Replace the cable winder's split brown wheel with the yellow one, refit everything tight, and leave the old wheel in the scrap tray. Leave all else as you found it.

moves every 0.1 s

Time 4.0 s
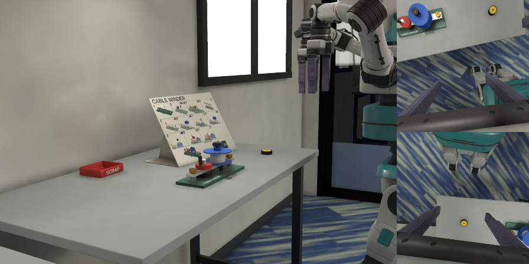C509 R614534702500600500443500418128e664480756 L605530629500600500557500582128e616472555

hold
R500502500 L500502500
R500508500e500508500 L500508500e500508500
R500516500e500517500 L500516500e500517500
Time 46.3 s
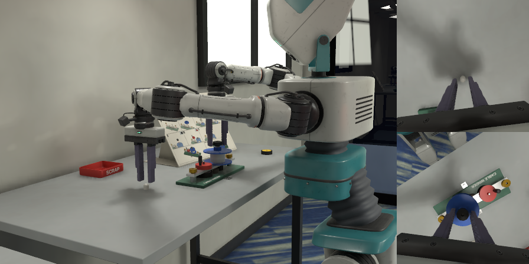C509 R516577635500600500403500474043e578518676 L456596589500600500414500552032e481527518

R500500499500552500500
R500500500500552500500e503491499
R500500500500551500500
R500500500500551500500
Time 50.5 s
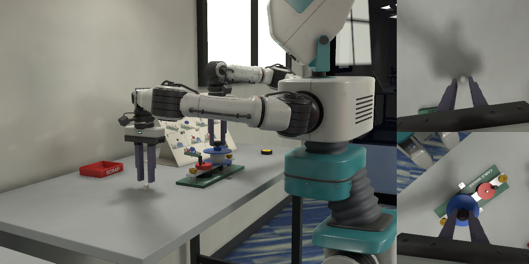C509 R516576635500600500405500467030e578518677 L456596589500600500414500552032e481527518

R499500501500450500500
R499500501500450500500
R499500500501450500500
R499500500501450500500
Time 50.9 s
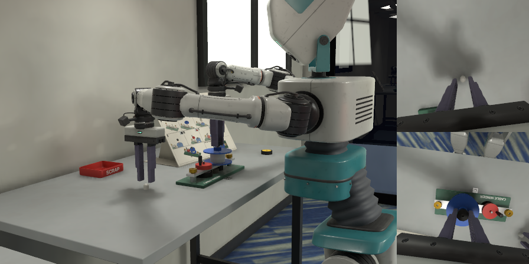C509 R516576635500600500454500411030e577521677 L456596589500600500414500552032e481527518

R499500500501449500500
R499500500501449500500
R499499500500461500500
R499497500500482500500
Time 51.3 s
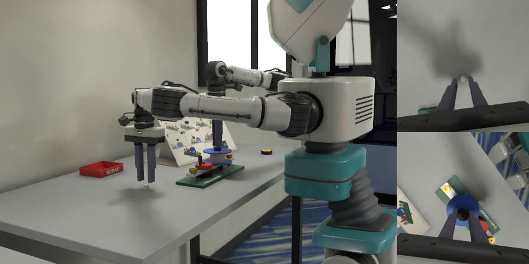C509 R516576635500600500523500403030e576523677 L456596589500600500414500552032e481527518

R499496500
R499497500
hold
hold
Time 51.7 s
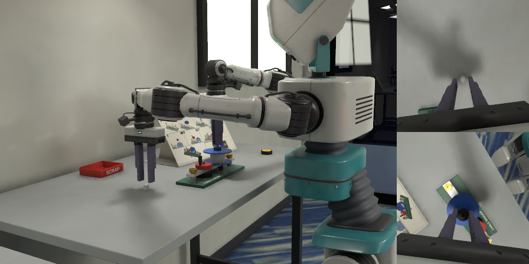C509 R516575635500600500527500404030e576523676 L456596589500600500414500552032e481527518

R499491501500501500500 L506496503500500500540
R500483504500503500500 L514491507500500500540
R501482517500509501500 L524485513500500500540
R504487531500514500500 L532481517500500500532
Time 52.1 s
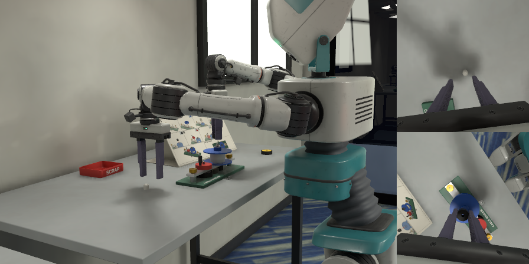C509 R516570638500600500520500402030e578520677 L462593592500600500414500552066e481526519

R505495540500517500500e518496514 L537478520e502485512
R505502545500518500500e520499516 L540477521
R504508547500519500500 L540478521
R504512546500519500500 L541480522500500499500
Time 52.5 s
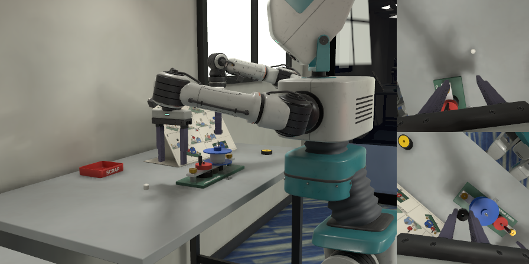C509 R518570657500600500493500400030e586520684 L479583601499600500414499552076e483519526

R505515545501519500500 L542482522
R504518544501519500500 L541484521
R504522542500519500500 L537491519
R504526539500519500500 L532500517
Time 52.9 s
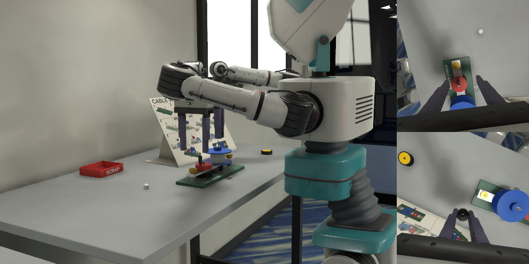C509 R520576674500600500468500405030e593525689 L495576609499600500414499552076e485515536

R503529536501519500500 L521512511
R503533532501518500500 L509522505
R502538524501518500500 L502523501
R501539516500517500500 L500519500e498506498
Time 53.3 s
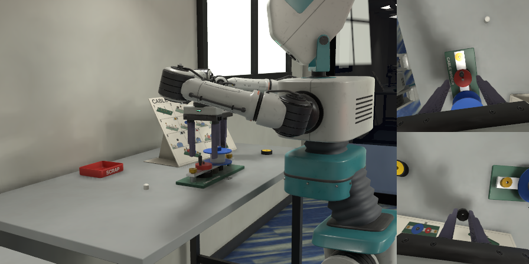C509 R521593690501600500439500421030e596532691 L503584613500600500414500552076e485517540

R501531508500511501500 L500511500
R500520502500506501520
R500510500
hold
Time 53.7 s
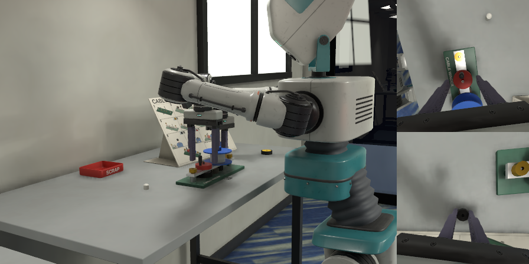C509 R522602693500600500430500429032e597536692 L503586613500600500414500552076e485518540

hold
hold
hold
R500498500
R500493500
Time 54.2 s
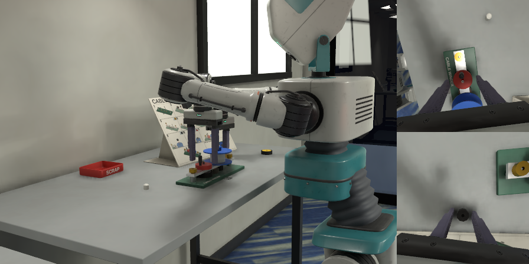C509 R522603693500600500430500428050e597536692 L503586613500600500414500552076e485518540

R500487500
R500485500
R500487500
R500492500
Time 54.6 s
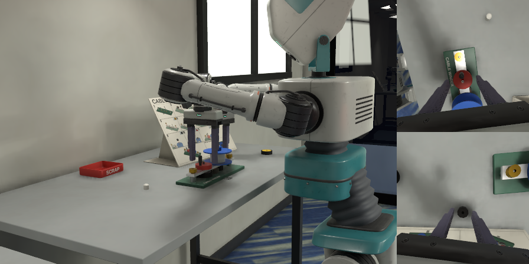C509 R522597693500600500430500428050e597534692 L503586613500600500414500552076e485518540

hold
hold
hold
L500505500
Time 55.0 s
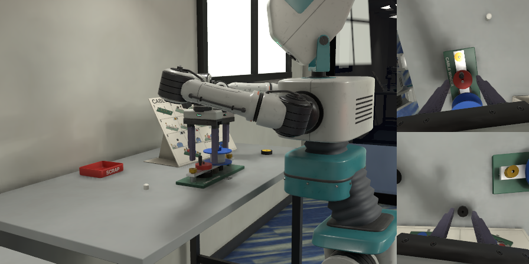C509 R522596693500600500430500428050e597533692 L503587613500600500414500552076e485518540

L500511500
L500512500
L500510500
hold
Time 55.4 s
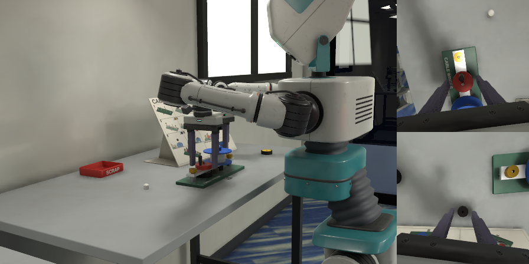C509 R522596693500600500430500428050e597533692 L503591613500600500414500552076e484520541

L500502499
L500500500500500500460
L500500500500500500460
L500500500500500500460
L500500500500500500460
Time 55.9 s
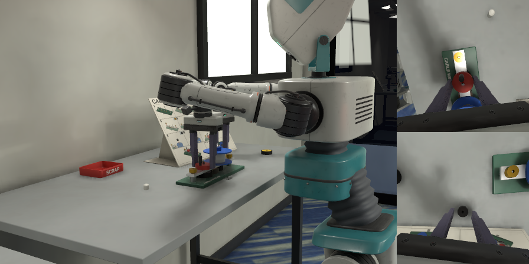C509 R522596693500600500430500428050e597533692 L503591613500600500414500552057e484520541

L500500500500500500490
L500500500500500500490
L500500500500500500490
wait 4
R500500500500519500500 L500490500
R500500500500537500500 L500481500
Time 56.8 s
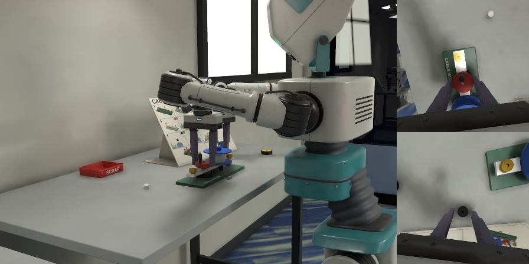C509 R522596693500600500417500444050e597533692 L503588613500600500414500552057e484520540

R500500500500543500500 L499475497
R500500500500544500500e501496500 L497474490
R500500500500544500500 L491479475
R500500499500544500500 L486487461
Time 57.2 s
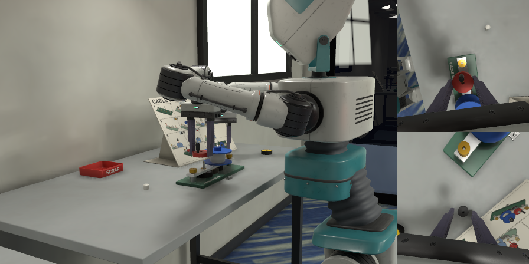C509 R522596693500600500400500507050e597532692 L500579605500600500414500552057e484516534

R500500499500544500500 L483497453
R500498500500540500500 L482504450e499506448
R500491501500525500500 L483511450e502510448
R500481500 L483515452e505513450
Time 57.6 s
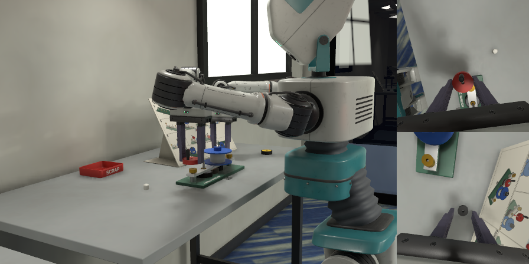C509 R522593693500600500414500552050e597532692 L492582584500600501414500552057e484519511

R500467500500501500500 L483522454
R499456500 L485528458
R499452500 L488534467
R500455498 L492536477
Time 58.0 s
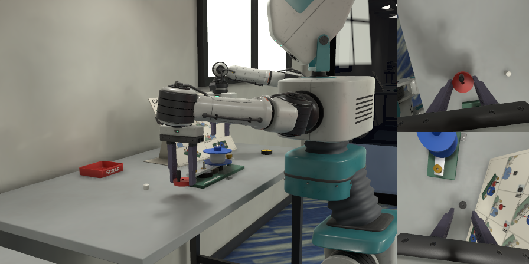C509 R522574692500600500414500552050e595524690 L486595567500600500414500552057e487527493

R500465491 L496530488
R498474480500500500540 L498520496500500500519
R496482465500500500540e493483492 L500509500
R495489454500500500540e494482491 L500503500
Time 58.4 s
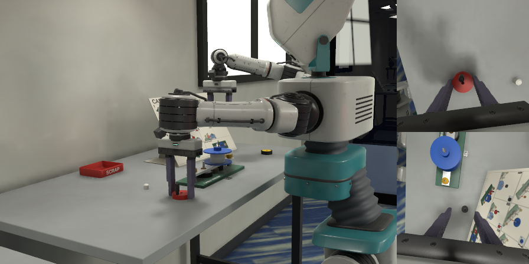C509 R520564681499600500414500552076e593517687 L486602565500600500414500552065e488531490

R495495448500500499540
R496499447500500499537 L500500500
R495503447
R495506447
